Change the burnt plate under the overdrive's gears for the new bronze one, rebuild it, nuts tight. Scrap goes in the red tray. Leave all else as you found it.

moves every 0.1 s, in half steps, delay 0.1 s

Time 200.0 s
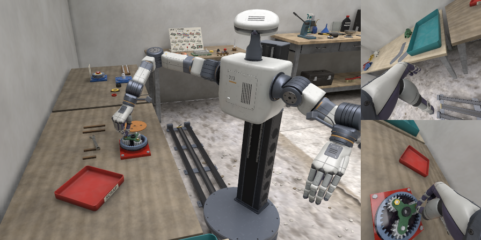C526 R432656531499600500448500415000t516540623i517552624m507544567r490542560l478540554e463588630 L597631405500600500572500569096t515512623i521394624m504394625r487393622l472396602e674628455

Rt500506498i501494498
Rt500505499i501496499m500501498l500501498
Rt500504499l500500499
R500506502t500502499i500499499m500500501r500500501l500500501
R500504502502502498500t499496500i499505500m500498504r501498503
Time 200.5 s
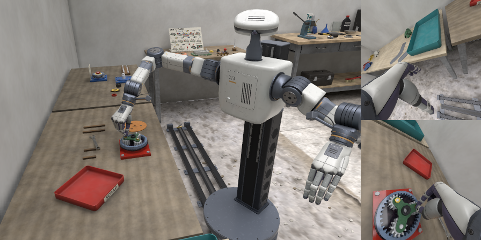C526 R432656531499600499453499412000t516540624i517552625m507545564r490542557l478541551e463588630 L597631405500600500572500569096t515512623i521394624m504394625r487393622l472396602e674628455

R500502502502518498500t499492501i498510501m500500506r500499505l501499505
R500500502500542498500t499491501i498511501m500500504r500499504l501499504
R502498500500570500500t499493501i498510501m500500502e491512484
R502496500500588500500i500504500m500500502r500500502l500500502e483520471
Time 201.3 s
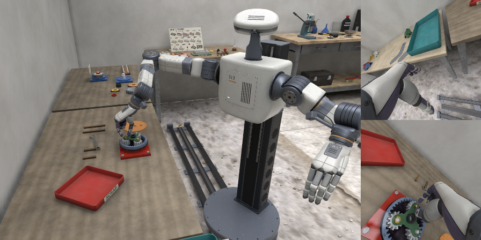C526 R432656531500600500402500482008t515531624i515564625m507544572r490541564l478540558e458590621 L597631405500600500572500569096t515512623i521394624m504394625r487393622l472396602e674628456

R500498500502624500500m499500502l501499501
R500498498502626500500e482494381
R502500498502624498500m500500501e490488391
R502500498502624498500e500464394
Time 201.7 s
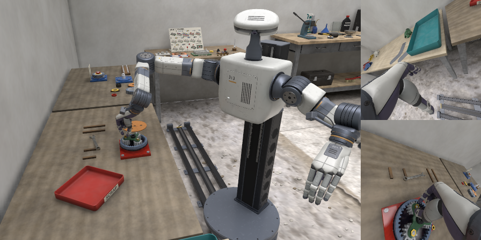C526 R432655531499600499421500561008t515531624i515563625m506543574r490541566l479539559e453588599 L597631405500600500572500569096t515512623i521394624m504394625r487393622l472396602e674628456

R500500500502622498500e507456412
R498496500500624500500e507478426
R500496500500624500500e505498448
R500500500500622500500e504504464
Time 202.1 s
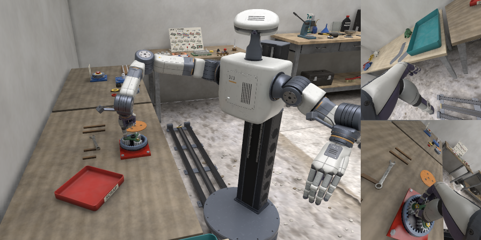C526 R432655531500600500493500600008t515531624i515563625m506543574r490541566l479539559e453582581 L597631404500600500572500569096t515512623i521394624m504394625r487393622l472396602e674628456

R500500500500622500500
R500500500500622500500
R500500500500622500500
R498500502500622500500
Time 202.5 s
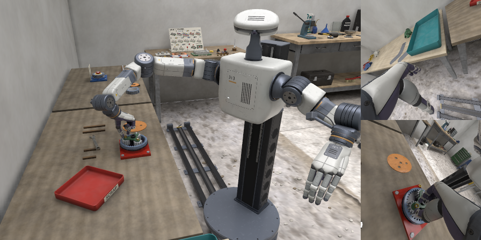C526 R432655531500600500570500572008t515531624i515563625m506543574r490541566l479539559e453585577 L597631404500600500572500569096t515512623i521394624m504394625r487393622l472396602e674628456

R498500502500624500500e495506562
R500500502498622500500
R500500500498622502500e502506606
R500500502500622502500
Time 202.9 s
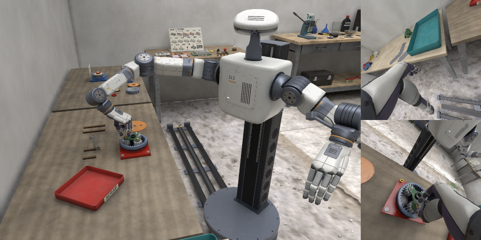C526 R432655531500600501600500496008t515531624i515563625m506543574r490541566l479539559e452587588 L597631404500600500572500569096t515512623i521394624m504394625r487393622l472396602e674628456

R500500502500624500500
R502498500498624500500
R502498500498618502500
R504500501497612504500
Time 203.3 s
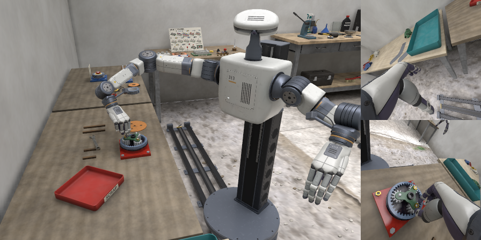C526 R432655531501600501564501423008t515531624i515563625m506543574r490541566l479539559e455588610 L597631405500600500572500569096t515512623i521394624m504394625r487393622l472396602e674628456

R502502500497602504500e533490581
R502502498498588502500
R502502498498568500500e518500538
R502502498498540500500
